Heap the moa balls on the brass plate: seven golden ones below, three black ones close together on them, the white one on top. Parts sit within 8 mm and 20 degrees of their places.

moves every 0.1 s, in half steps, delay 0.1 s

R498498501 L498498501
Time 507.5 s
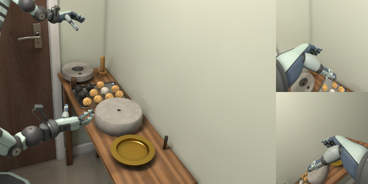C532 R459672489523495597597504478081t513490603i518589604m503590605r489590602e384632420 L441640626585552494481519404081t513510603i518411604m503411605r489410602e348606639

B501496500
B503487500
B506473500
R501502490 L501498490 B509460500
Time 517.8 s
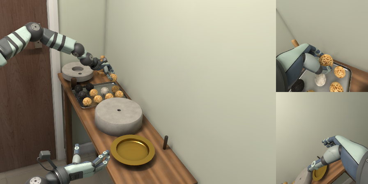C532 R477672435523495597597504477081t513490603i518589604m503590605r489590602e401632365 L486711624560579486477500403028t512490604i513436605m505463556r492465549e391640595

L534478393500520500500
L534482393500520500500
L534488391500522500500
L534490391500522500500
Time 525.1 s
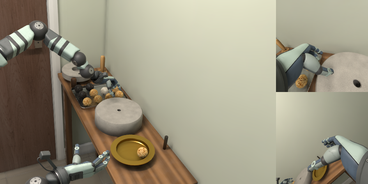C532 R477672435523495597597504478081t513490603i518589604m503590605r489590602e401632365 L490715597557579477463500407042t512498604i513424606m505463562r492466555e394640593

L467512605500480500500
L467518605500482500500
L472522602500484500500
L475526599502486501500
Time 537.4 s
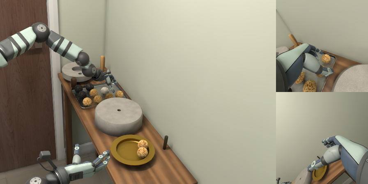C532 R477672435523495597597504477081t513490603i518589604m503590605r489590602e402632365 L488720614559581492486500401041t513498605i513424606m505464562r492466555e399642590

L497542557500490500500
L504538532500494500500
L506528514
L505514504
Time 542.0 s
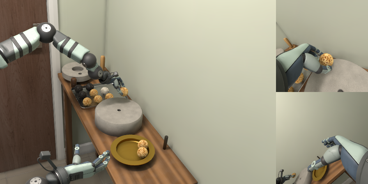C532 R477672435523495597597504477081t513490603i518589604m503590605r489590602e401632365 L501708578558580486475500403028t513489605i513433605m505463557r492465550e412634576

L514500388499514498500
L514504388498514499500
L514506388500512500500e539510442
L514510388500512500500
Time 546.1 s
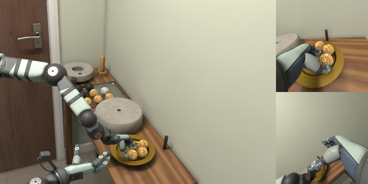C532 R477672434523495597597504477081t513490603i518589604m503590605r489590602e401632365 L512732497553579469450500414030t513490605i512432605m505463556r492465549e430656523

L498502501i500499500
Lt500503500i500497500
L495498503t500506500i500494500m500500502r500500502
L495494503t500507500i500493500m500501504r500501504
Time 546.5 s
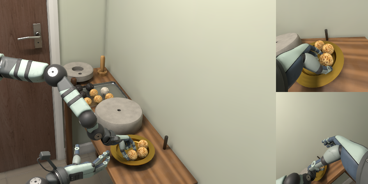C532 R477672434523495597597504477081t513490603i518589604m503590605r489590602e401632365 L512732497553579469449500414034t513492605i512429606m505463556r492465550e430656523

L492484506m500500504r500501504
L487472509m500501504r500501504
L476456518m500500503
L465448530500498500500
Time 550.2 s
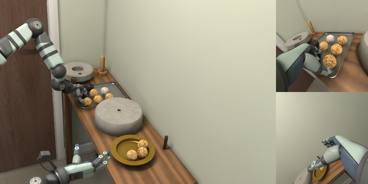C532 R477672435523495597597504477081t513490603i518589604m503590605r489590602e401632365 L450734599552585500491506401037t512495605i513428605m505463562r492466555e394638593

L504510499t500498500i500504500
Lt500497500i500505500
Li500505500
Lt500497500i500505500
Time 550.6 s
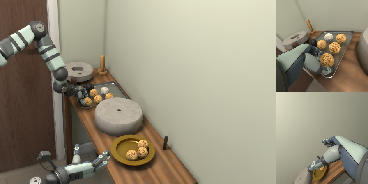C532 R477672435523495597597504477081t513490603i518589604m503590605r489590602e401632365 L451736599553585500491506401032t512492605i513433605m505463562r492466555e395639592

Lt500497500i500505500
Lt500497500i500503500
Li500504500
Lt501495500i501506499m500500498r500499498
Lm500500497r500500497
Lt501493499i501507499
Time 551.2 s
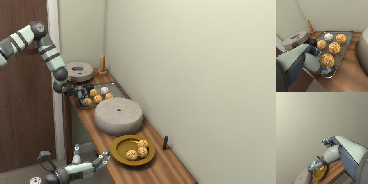C532 R477672435523495597597504477081t513490603i518589604m503590605r489590602e401632365 L451736599553585500491506401028t513491605i513438605m505463560r492466553e395639592

Lt500493499i500506499m500500497r500500498
L500500500r500500498
L501500498m500500497
L499500498r500499498
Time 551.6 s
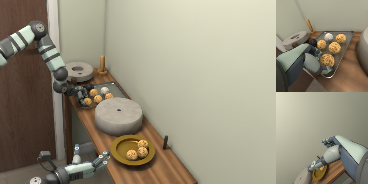C532 R477672435523495597597504477081t513490603i518589604m503590605r489590602e401632365 L452736599553585500491506401027t513490604i512438605m505463558r492466551e396639592

hold
hold
L498484499
L501466496
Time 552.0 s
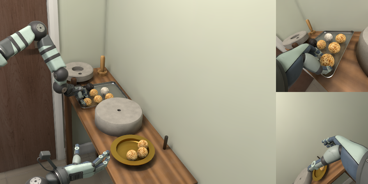C532 R477672435523495597597504477081t513490603i518589604m503590605r489590602e401632365 L452735599552585500491506401027t513490604i512438605m505463556r492465550e395639592

L507444489501502498500
L512432480499504498500
L523424463498508499500
L536426446498510499500
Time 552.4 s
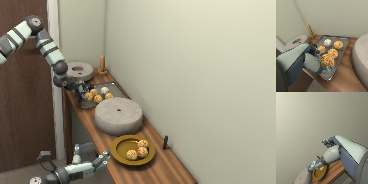C532 R477672435523495597597504477081t513490603i518589604m503590605r489590602e401632365 L456720593553585497487505401027t513490604i512438605m505463556r492465550e392631591

L548434430498512499500
L555446422499514498500
L556458416499514498500e544476452
L557468414498516499500
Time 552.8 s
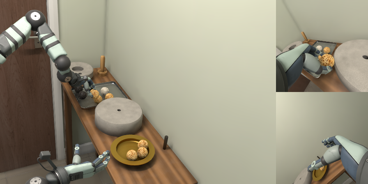C532 R477672435523495597597504477081t513490603i518589604m503590605r489590602e402632365 L466710578554584492479504402027t513490604i512438605m505463556r492465550e399623582

L559478413496516499500
L561486413497518497500
L562492411497518497500
L562496411497518497500
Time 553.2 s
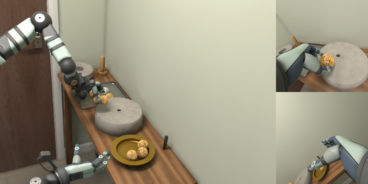C532 R477672435523495597597504477081t513490603i518589604m503590605r489590602e402632365 L479707560553583484467503406027t513490604i512438605m505463556r492465550e409621570

L560502411497518497500
L559506413499516498500
L559512413498516499500
L561516413496516499500
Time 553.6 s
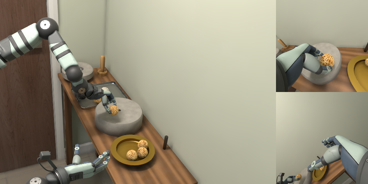C532 R477672434523495597597504477081t513490603i518589604m503590605r489590602e401632365 L492709541551582476456502410027t513490604i512438605m505463556r492465550e418624558

L559522414497516497500
L558528416497514497500
L555536420499512498500
L552540425499510498500
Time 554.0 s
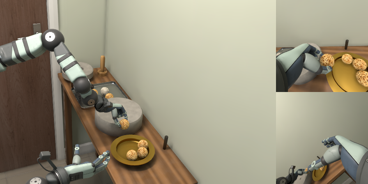C532 R477672434523495597597504477081t513490603i518589604m503590605r489590602e401632365 L506716520549581469446501416027t513490604i512438605m505463556r492465550e426633545

L542540439498508499500t499494500i501506499
L532538453498506499500
L521532470
L511526482
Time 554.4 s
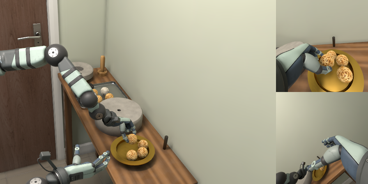C532 R477672434523495597597504477081t513490603i518589604m503590605r489590602e401632365 L512723511548581467443500418027t511490605i513438605m505463556r492465550e429643535

L504512493
hold
hold
L498498501
L499500502
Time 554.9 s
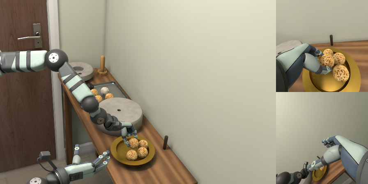C532 R477672434523495597597504477081t513490603i518589604m503590605r489590602e401632365 L513725510548581467443500418027t511490605i513438605m505463556r492465550e430645533

L499512504500502500500
L498524506
L498526506
L497520503
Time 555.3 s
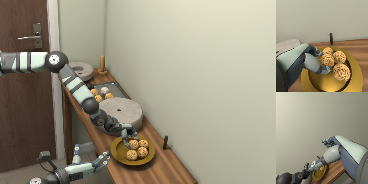C532 R477672434523495597597504477081t513490603i518589604m503590605r489590602e401632365 L514729510548581466442500418027t511490605i513438605m505463556r492465550e430648533

L498512501t502494499
L498508501
hold
hold
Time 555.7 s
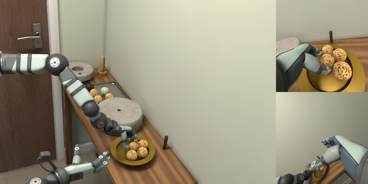C532 R477672434523495597597504477081t513490603i518589604m503590605r489590602e401632365 L514731510548581466442500418027t513491604i513438605m505463556r492465550e431649532

hold
hold
hold
L497496503
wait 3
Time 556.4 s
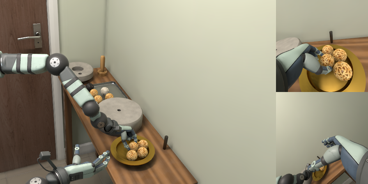C532 R477672434523495597597504477081t513490603i518589604m503590605r489590602e401632365 L514731511548581466442500418027t513491604i513438605m505463556r492465550e430649533

L498500501t500497500i500503500
L498502501t501500500i500501500
L496502501t500501500i500499500
L497502503t500501500
Lt500501500i500499500
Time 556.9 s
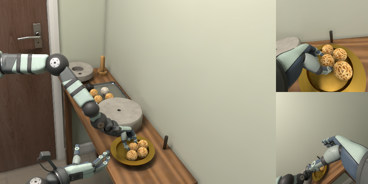C532 R477672434523495597597504477081t513490603i518589604m503590605r489590602e401632365 L513732511548581466442500418029t513492604i513437605m505463556r492465550e431649533

Lt500502500i500498500
Lt500505500i500495500
L496496501t500507500i500489500m500500503r500501503
L493486504i500489500m500500505r500501504
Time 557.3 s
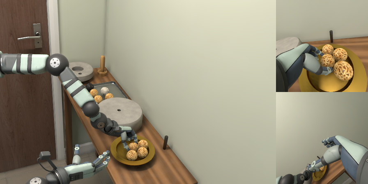C532 R477672434523495597597504477081t513490603i518589604m503590605r489590602e401632365 L513732511548581466442500418038t513497604i512430606m505463557r492466551e431649533

L487472509t500503500r500501504
L481458518t499500500m500500503r500500503
L472450526500498500500t500499500m500500502r500500502
L461448545500494500500
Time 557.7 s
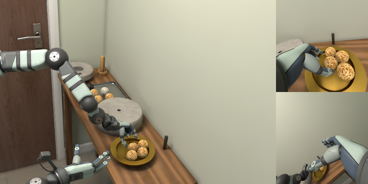C532 R477672434523495597597504478081t513490603i518589604m503590605r489590602e401632365 L509723515548581467443500418042t513498604i512424605m505463562r492466555e429642537

L451452565500492500500t500499500r500500501e479452563
L445462580502490501500
L443470586501488502500
L442478590503486503500
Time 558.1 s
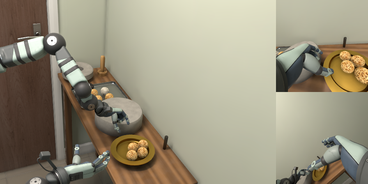C532 R477672435523495597597504478081t513490603i518589604m503590605r489590602e401632365 L499716529550582471449501414041t512498604i512424605m505463562r492466555e424632551

L442482592503484503500
L441488594503484503500
L443492594501482502500
L445496595501482502500
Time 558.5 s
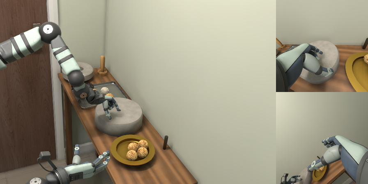C532 R477672434523495597597504478081t513490603i518589604m503590605r489590602e401632365 L486713551552583479461501408041t512498604i512424605m505463562r492466555e416626563

L445498595503482503500
L445502595503482503500
L445504595503480503500
L447508595503482503500e460508553
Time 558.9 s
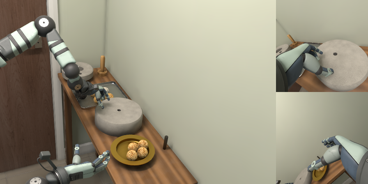C532 R477672435523495597597504478081t513490603i518589604m503590605r489590602e401632365 L476714569552584487472503404041t512498604i512424605m505463562r492466555e408625574

L449510594503482503500e458512555
L449516596503484503500
L451518594503484503500
L456526594501486502500
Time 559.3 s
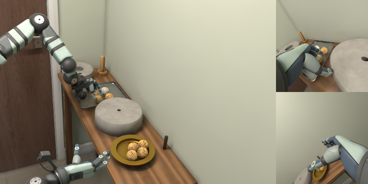C532 R477672435523495597597504478081t513490603i518589604m503590605r489590602e402632365 L465718591551586496485504401041t512498604i512424605m505463562r492466555e399628585

L462530587501488502500
L472536571502492501500
L483536553502494501500
L493534533
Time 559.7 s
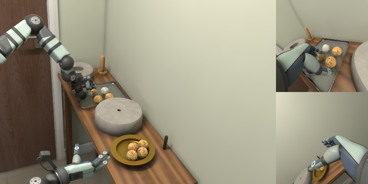C532 R477672435523495597597504477081t513490603i518589604m503590605r489590602e402632365 L460724604551586499490505401041t512498604i512424605m505463562r492466555e393633592

L500528516500498500500
L501516504
hold
hold
